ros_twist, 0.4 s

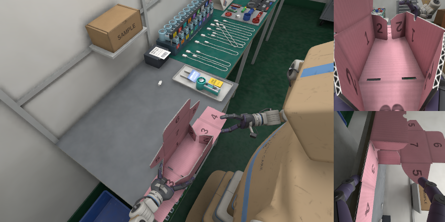R 282 -185 852, 76 65 -3, 2 2 100, 112, tips 0 -65 146, 0 64 147. L 346 97 819, 0 -94 -34, -100 0 -2, 125, tips 0 74 145, 0 -67 148. Base. Camera 179 316 1644, 37 -45 -81, -82 -56 -7

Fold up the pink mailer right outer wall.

right_twist: {linear: {x: 0.028, y: 0.005, z: 0.080}, angular: {x: 0.00, y: 0.00, z: 0.11}}
right_gripper: {position: 0.112}
right_thumb: {thumb_x: 0.000, thumb_y: 0.000, thumb_z: 0.000}
right_index: {index_x: 0.000, index_y: 0.000, index_z: 0.000}
left_twist: {linear: {x: 0.000, y: 0.000, z: 0.000}, angular: {x: 0.00, y: 0.00, z: 0.00}}
left_gripper: {position: 0.110}
left_thumb: {thumb_x: 0.000, thumb_y: 0.000, thumb_z: 0.000}
left_index: {index_x: 0.000, index_y: 0.000, index_z: 0.000}
cmd_vel: {linear: {x: 0.000, y: 0.000}, angular: {z: 0.000}}
